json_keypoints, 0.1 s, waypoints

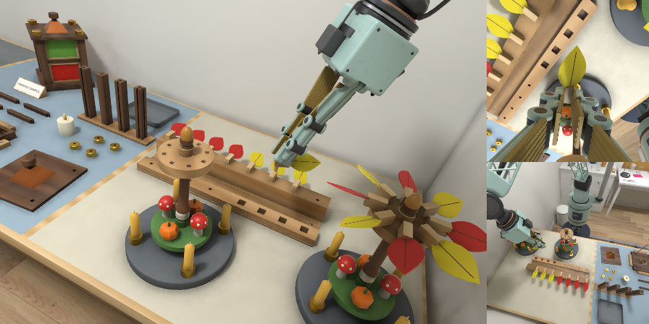R 783 -144 214, -18 31 -93, -87 -50 0, 11. Camera 303 -232 512, 77 26 -58, 42 -90 15
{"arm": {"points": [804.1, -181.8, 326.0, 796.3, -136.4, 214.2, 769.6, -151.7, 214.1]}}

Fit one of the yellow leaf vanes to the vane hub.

{"arm": {"points": [714.9, -142.4, 375.3, 727.2, -97.9, 264.1, 707.2, -96.8, 264.1]}}
